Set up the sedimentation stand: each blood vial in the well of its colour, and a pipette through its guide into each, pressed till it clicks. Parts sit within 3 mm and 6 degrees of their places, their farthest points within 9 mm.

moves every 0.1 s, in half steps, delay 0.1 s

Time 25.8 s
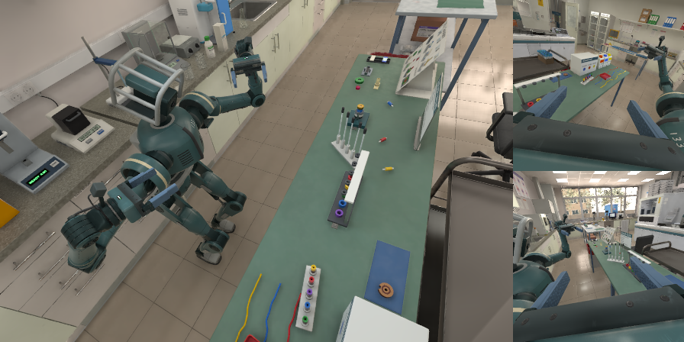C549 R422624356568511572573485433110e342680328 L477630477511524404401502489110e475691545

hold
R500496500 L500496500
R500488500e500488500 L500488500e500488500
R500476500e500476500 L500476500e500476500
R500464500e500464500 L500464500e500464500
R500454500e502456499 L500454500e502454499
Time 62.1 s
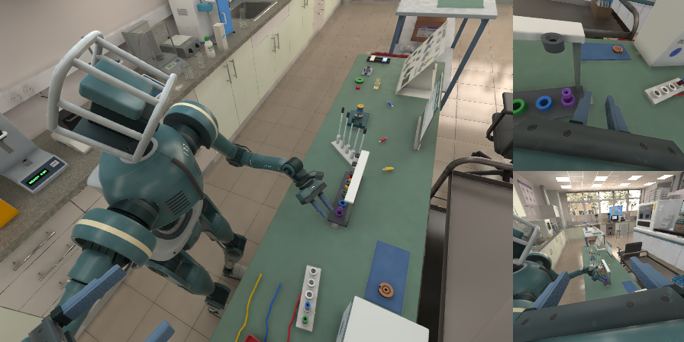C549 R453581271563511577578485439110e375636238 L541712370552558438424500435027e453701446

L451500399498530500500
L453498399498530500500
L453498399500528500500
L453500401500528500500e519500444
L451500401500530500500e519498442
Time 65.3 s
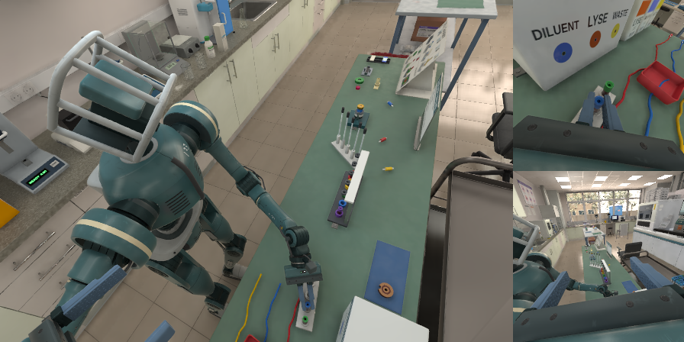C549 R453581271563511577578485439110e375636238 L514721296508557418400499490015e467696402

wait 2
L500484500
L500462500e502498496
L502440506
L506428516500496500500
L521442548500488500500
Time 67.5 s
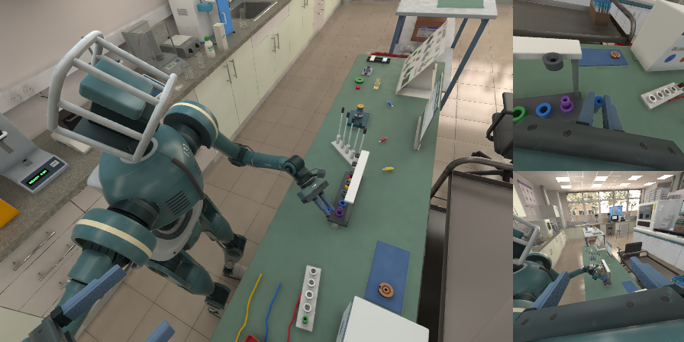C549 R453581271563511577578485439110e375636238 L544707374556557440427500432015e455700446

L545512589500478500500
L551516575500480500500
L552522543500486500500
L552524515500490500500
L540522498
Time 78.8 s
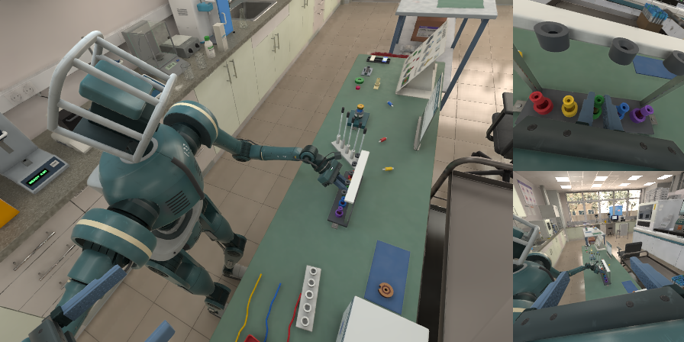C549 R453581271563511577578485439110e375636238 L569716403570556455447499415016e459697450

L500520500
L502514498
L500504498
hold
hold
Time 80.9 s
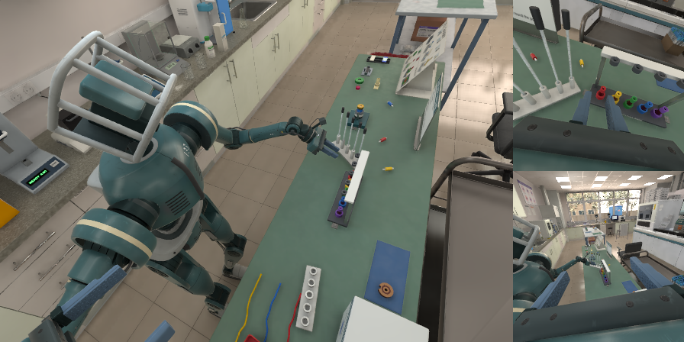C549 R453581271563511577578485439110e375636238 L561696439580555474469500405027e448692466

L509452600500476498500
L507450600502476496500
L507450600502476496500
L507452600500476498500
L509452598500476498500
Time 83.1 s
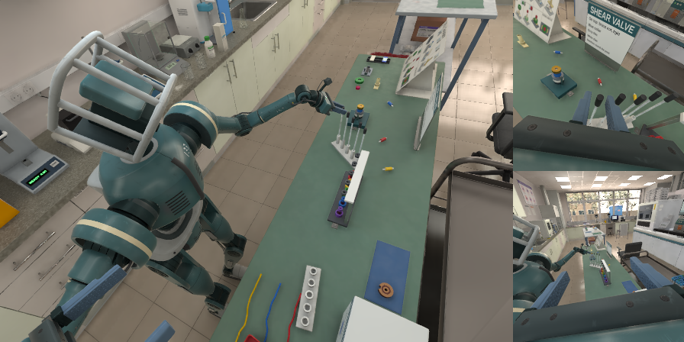C549 R453581271563511577578485439110e375636238 L576680486585552506508498400027e460680474

hold
hold
L500500500500500500473
hold
hold
hold
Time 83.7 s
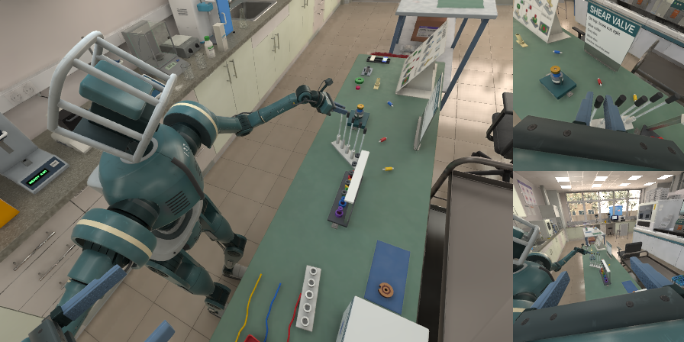C549 R453581271563511577578485439110e375636238 L577681486585552506508498400016e461680474

hold
hold
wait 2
L500482500e508496498
L500460500
L500436500
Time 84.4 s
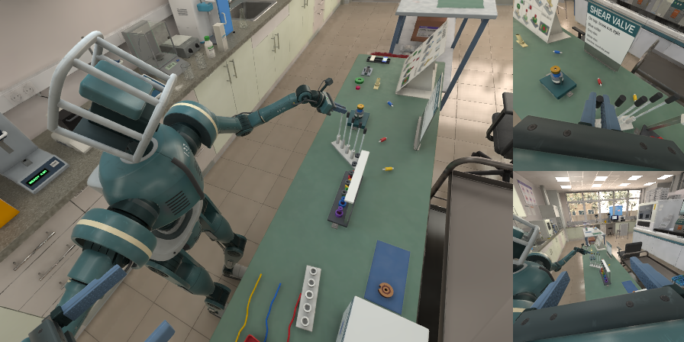C549 R453581271563511577578485439110e375636238 L577679486585552506508498400010e461680474

L500420498
L500406496
L498402488500504500500
L494404468500510500500e528460508
L487416448502514500500
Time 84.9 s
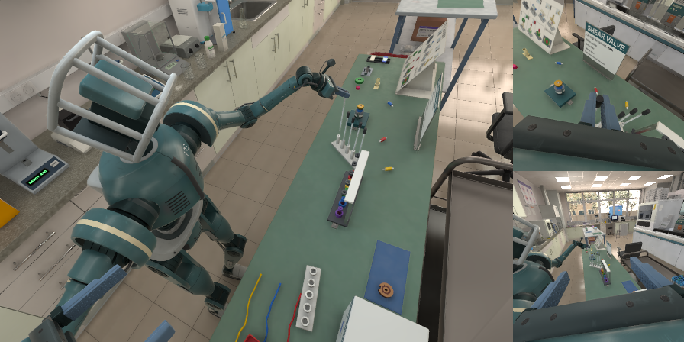C549 R453581271563511577578485439110e375636238 L577660485585552506508498400010e467670478

L483440424502520500500
L481460404500528500500
L491470398500532500500
L503474398500536500500e532492480
L517476402500536500500e544488470
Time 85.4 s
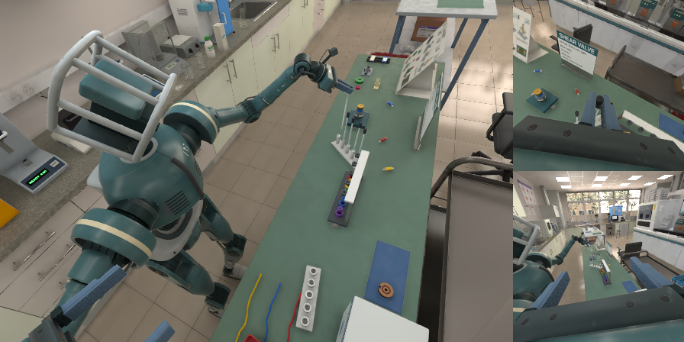C549 R453581271563511577578485439110e375636238 L573641463585552488486499401010e472664477

L525476404500536500500e550484463
L525480404500532500500
L523486402500528498500
L517498410500518498500
L511506424500510500500
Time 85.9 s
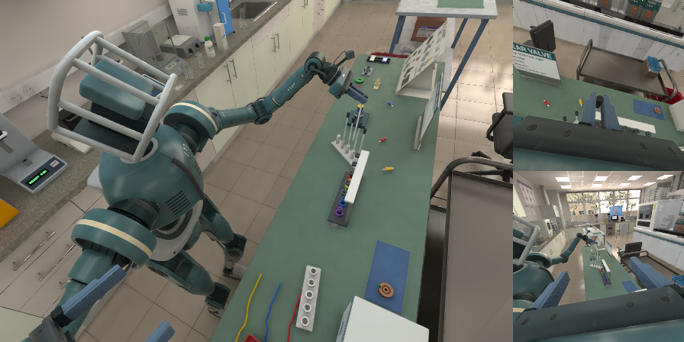C549 R453581271563511577578485439110e375636238 L578636440577552465459499409010e484661468

L505508448
L502506470
hold
L500500498
L500500500
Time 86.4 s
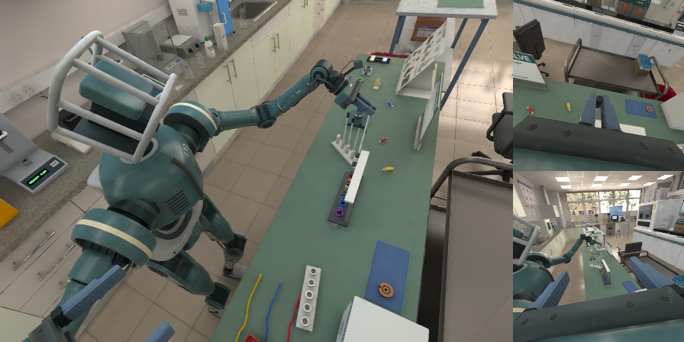C549 R453581271563511577578485439110e375636238 L580637424575552459453500412010e488662462

hold
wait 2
L498510502
L494520502500500498500
L496524500
L498524500e492518498
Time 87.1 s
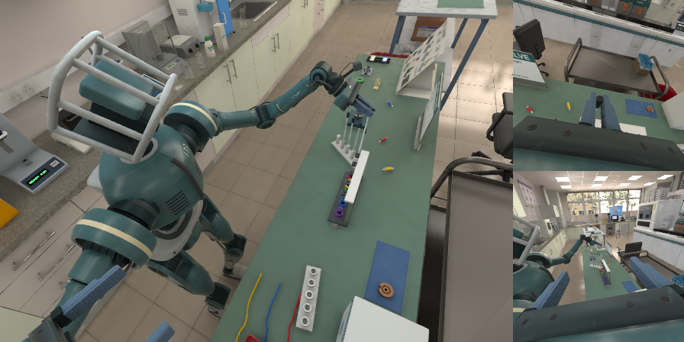C549 R453581271563511577578485439110e375636238 L580640424575552460453500412010e486663463

L500534500
L500548500
L500564500
L500578500
L500582500
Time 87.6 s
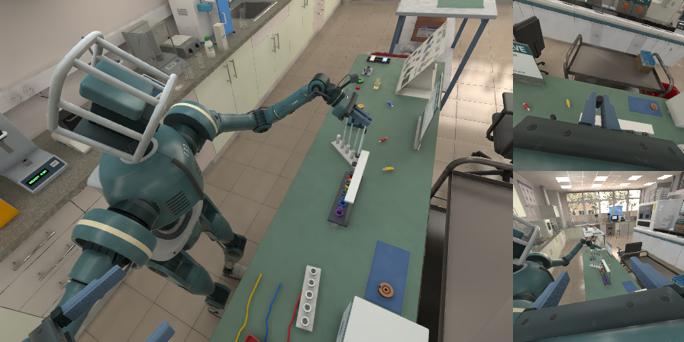C549 R453581271563511577578485439110e375636238 L580651424576552460453500412010e482670464

L498576500e472536496
L498558500
L500540500
L500532500
L500534500
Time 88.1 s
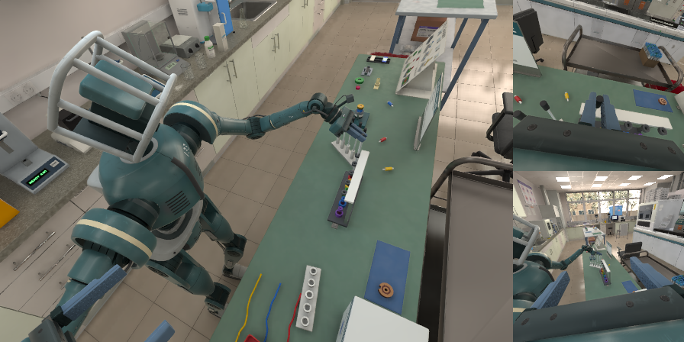C549 R453581271563511577578485439110e375636238 L580668424576551460453500412010e475678464

L500530500
L500524500
L500512500
hold
hold
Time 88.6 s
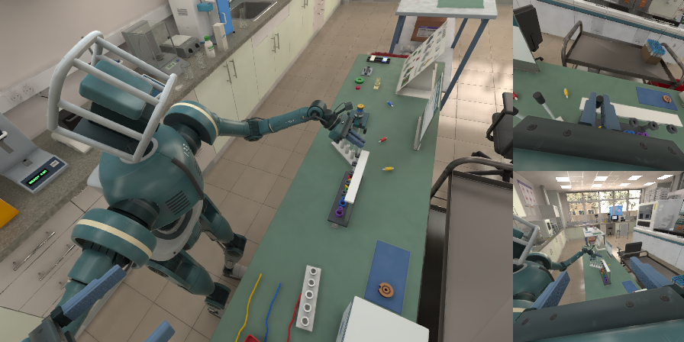C549 R453581271563511577578485439110e375636238 L580675424576551460453500412010e473680464

L500502500
L500506500
L500510500
L500512500
L500516500
L500520500
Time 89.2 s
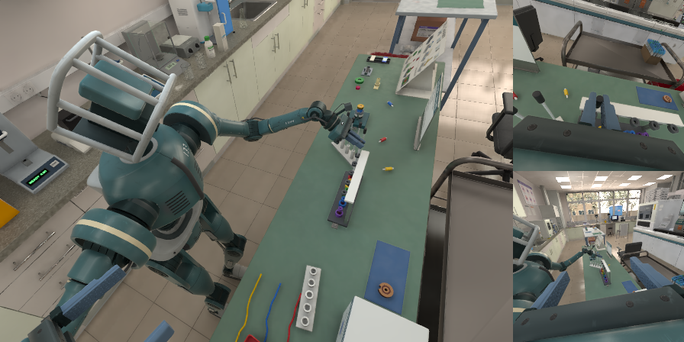C549 R453581271563511577578485439110e375636238 L580676424576551460453500412010e472680464

L500524500
L500528500
L500532500
L500538500
L500542500
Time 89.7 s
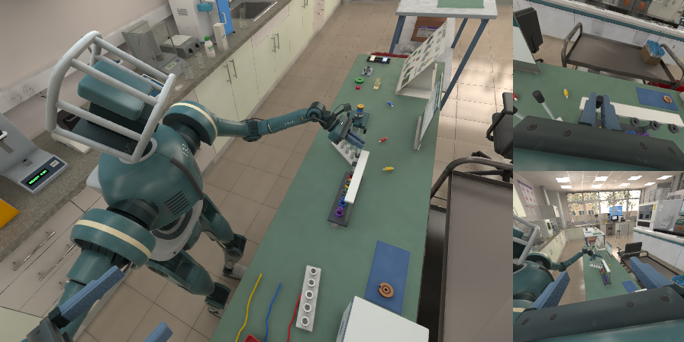C549 R453581271563510577578484439110e375636238 L580676424577550459453500412010e471681464

L500546500
L500552500
L500556500
L500560500
L500566500
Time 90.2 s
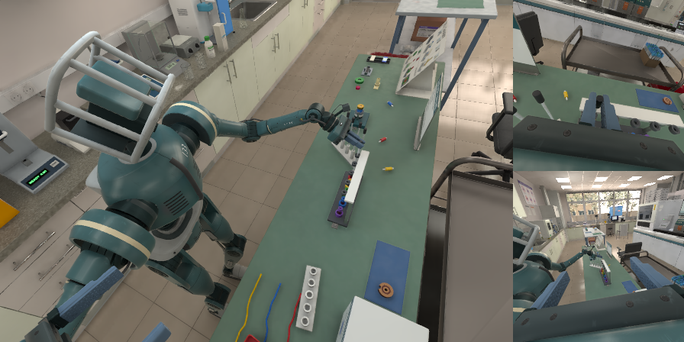C549 R452581271563510577578484439110e375637238 L580676424578547459453501412010e471682464

L500570500
R510500504 L506506502500500502500
hold
hold
L502506502
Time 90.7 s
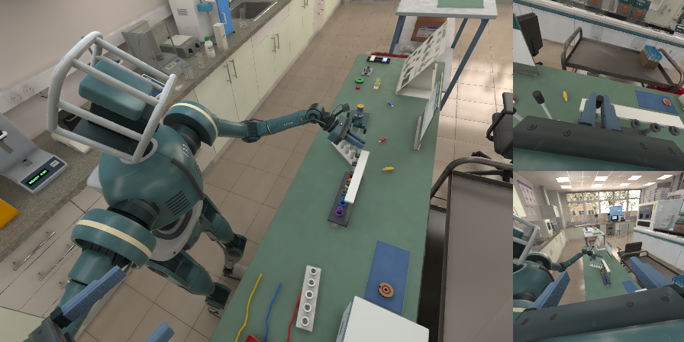C549 R453581271563511577578485439110e375637238 L580676425578546458453499412010e470682464

hold
hold
L502504502502500500517
L500500504
L488490508
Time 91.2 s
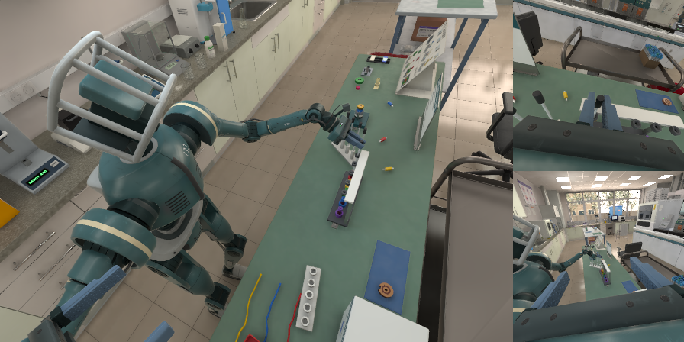C549 R453581271563511577578485439110e375636238 L580677425578547458453500412018e470682464

L470480516
L454474537500496500500
L449472557500492502500
L463482578500486502500
L481496596500478504500e464494526
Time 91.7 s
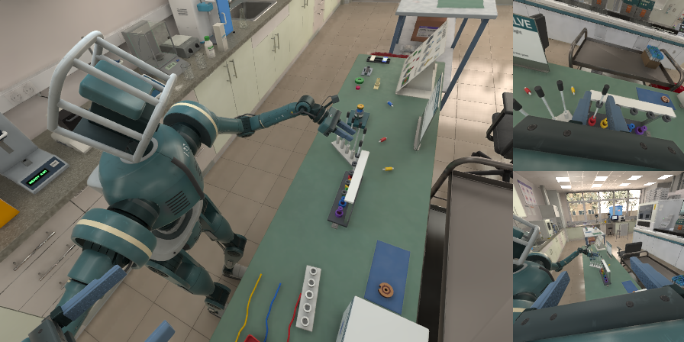C549 R453581271563511577578485439110e375636238 L571670435580547462457500410027e463680472

L493502606500474504500e472496518
L497504610500474504500e476496518
L497506610502472504500
L497508608502472504500
L501508592500476504500
